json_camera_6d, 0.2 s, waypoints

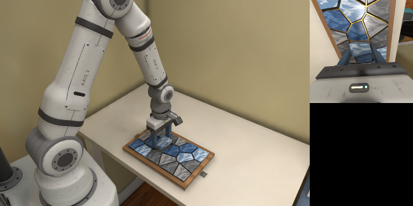R 26 143 970, 2 82 57, -71 42 -57, 65. Camera 729, -3 -82 -57
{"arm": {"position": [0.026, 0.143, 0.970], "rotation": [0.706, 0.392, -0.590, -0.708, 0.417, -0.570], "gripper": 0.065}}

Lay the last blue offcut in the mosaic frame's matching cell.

{"arm": {"position": [0.026, 0.148, 0.972], "rotation": [0.712, 0.385, -0.587, -0.702, 0.426, -0.571], "gripper": 0.055}}
